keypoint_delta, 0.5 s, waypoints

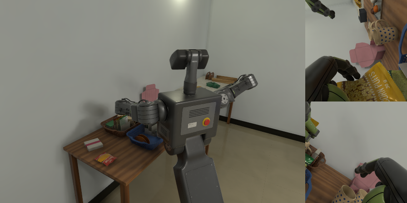R 252 597 1462, -45 82 35, -64 -57 51, 96, tips 15 -10 124, 24 103 125, 7 103 126, -10 41 66, -21 39 60. L 39 600 1382, -68 48 55, -56 14 -82, 59, tips 15 -10 124, 24 -83 125, 7 -85 126, -10 -40 65, -21 -39 59. Base. Camera 830, 1 36 93, 100 -2 0

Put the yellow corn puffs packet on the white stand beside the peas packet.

R499500500501500500501500499t500500500i500500500m500500500r500500499l499500499 L499529497504499503499500496t500499500i500500500m500500500r500500499l500500500 B500500500
